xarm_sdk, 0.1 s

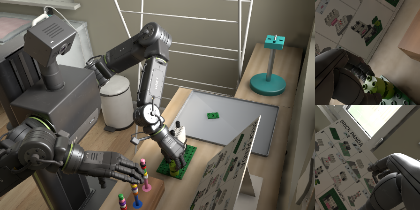R 470 -281 286, 31 14 -94, 85 40 34, 81, tips 13 -10 103, 18 89 104, 3 90 105, -11 90 102, -24 88 86. L 489 -13 54, 4 14 -99, -95 32 1, 25, tips 14 -18 104, 20 -56 105, 6 -56 106, -8 -36 47, -18 -35 43. Base. Camera 771 -652 854, -36 70 -61, 91 40 -8
right.set_servo_cartesian([470.5, -281.1, 285.6, 160.0, 0.0, 114.9])
right.set_gripper_position(850)
right.move_thumb(12.5, -10.4, 103.3)
right.move_index(17.7, 89.0, 104.3)
right.move_middle(3.3, 89.6, 105.3)
right.move_ring(-10.5, 89.9, 102.2)
right.move_little(-23.7, 87.8, 85.8)
left.set_servo_cartesian([488.9, -13.4, 54.2, 179.5, 8.3, -108.7])
left.set_gripper_position(264)
left.move_thumb(13.9, -18.3, 104.4)
left.move_index(20.5, -56.1, 105.0)
left.move_middle(5.9, -55.7, 105.5)
left.move_ring(-8.4, -35.9, 47.1)
left.move_little(-18.1, -34.7, 42.9)
base.move(0.0, 0.0, 0.0)

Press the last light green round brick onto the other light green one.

right.set_servo_cartesian([470.7, -281.0, 285.5, 160.0, 0.0, 114.9])
left.set_servo_cartesian([489.0, -12.8, 53.8, 179.5, 8.3, -108.7])
left.set_gripper_position(106)
left.move_thumb(15.7, -37.3, 99.3)
left.move_index(19.0, -47.2, 102.3)
left.move_middle(5.1, -47.1, 102.4)
left.move_ring(-8.5, -36.1, 47.1)
left.move_little(-17.8, -34.7, 42.8)
base.move(-0.2, 0.1, 0.0)
